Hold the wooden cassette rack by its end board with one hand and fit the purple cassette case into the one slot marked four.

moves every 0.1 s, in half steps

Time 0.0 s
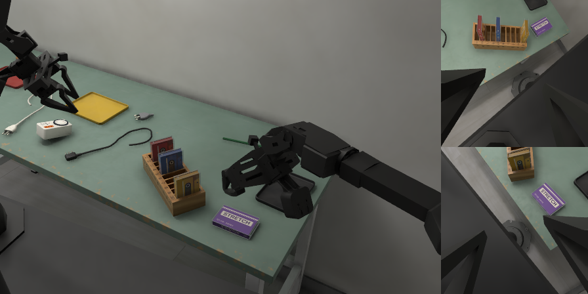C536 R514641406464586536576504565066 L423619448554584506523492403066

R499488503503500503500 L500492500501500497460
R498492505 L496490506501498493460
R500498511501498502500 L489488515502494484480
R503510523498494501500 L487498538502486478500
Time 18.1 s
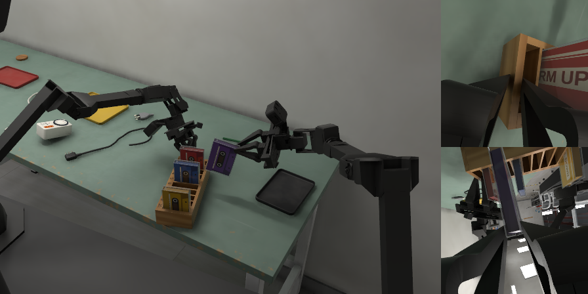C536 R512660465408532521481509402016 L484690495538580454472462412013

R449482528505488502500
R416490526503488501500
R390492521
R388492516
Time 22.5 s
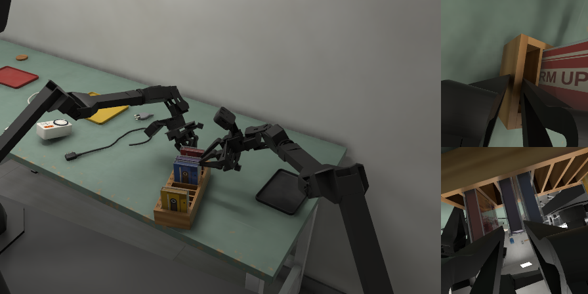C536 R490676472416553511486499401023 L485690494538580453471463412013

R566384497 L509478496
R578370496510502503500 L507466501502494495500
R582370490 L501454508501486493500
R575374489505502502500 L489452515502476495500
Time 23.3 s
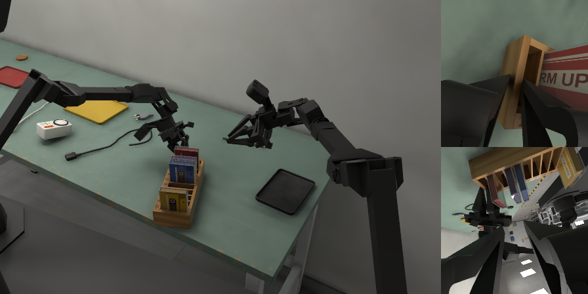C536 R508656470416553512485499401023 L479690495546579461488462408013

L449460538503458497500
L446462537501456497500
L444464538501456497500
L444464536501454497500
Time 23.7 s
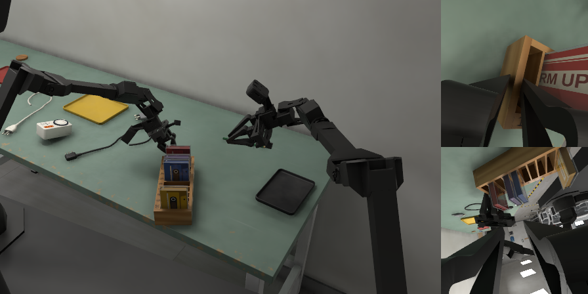C536 R508656470416553512485499401023 L472690498552580470505462408013

L445464535500454496500
L445466534500452496500
L445468535498452496500
L445470535498452496500
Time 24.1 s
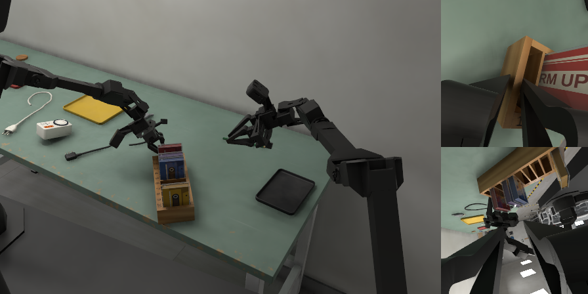C536 R508656470416553512485499401023 L464690499557580480523462410012

L446472537499454498500
L450474536499458498500
L455476533499464498500
L465478532499472498500
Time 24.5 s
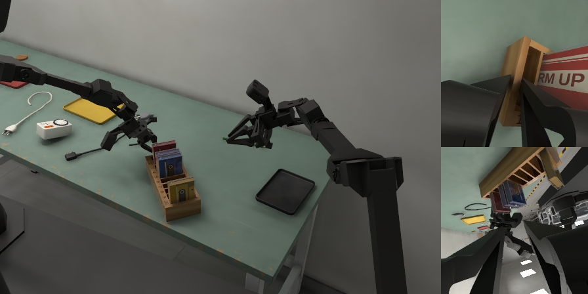C536 R508656470416553512485499401023 L458690501559580489537461416011

hold
hold
hold
L489478520500490496514
hold
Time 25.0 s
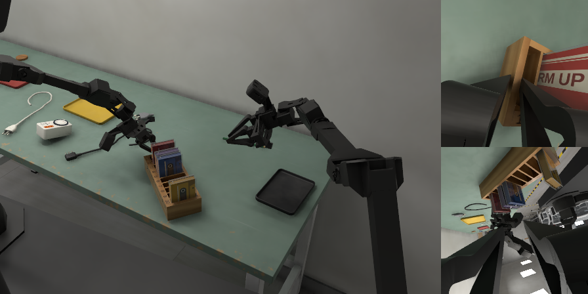C536 R508656470416553512485499401023 L458690501559580490539461416011

L489476520501490497500
hold
L499474509
L494468507
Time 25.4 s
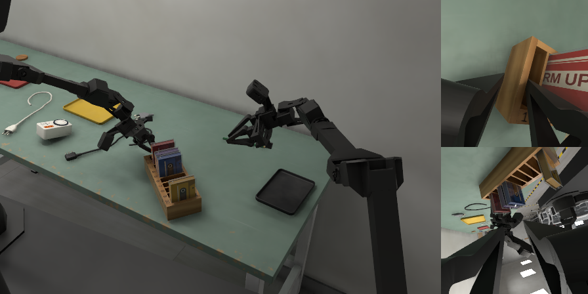C536 R508656470416553512485499401023 L456690502559580491542460419025

L487460505503500497500
L477444507
L469426508
L459410510505500496500
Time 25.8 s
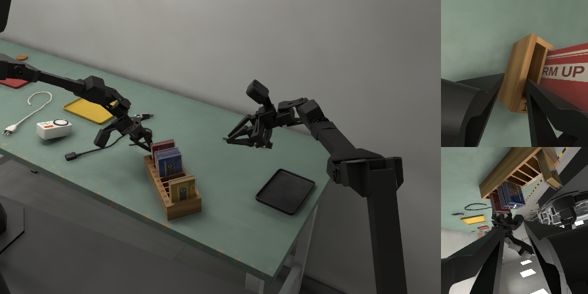C536 R508656470416553512485499401023 L453687503559580490542459419025

L451400512
L451400512
L455406512507500495500
L471428510
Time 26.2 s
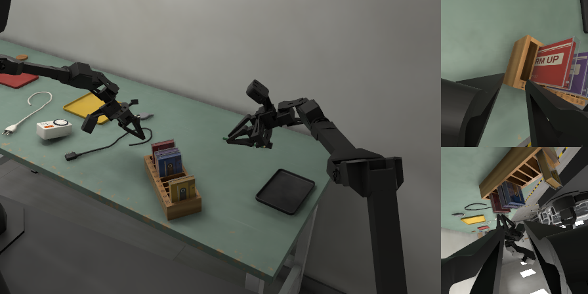C536 R508656470416553512485499401023 L446676504559580490541460418025

hold
hold
L501470502
L501470502505500496500
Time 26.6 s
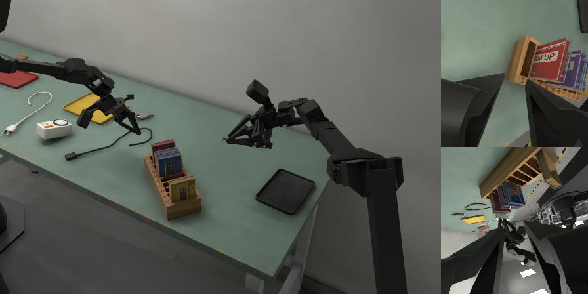C536 R508656470416553512485499401023 L444673505559580491541460418025

hold
hold
hold
hold
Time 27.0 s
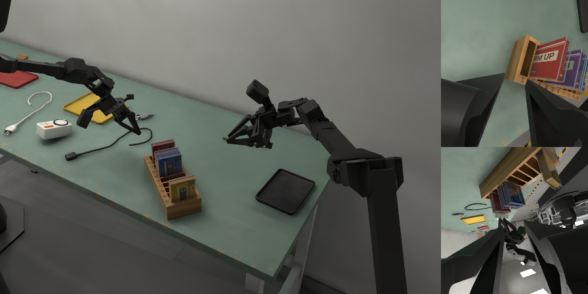C536 R508656470416553512485499401023 L444673504559580490541460418025

hold
hold
hold
hold
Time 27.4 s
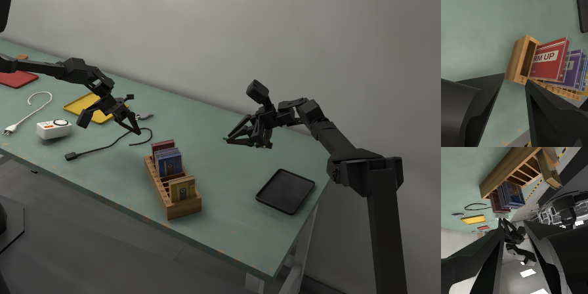C536 R508656470416553512485499401023 L444673504559580490541460418025

done
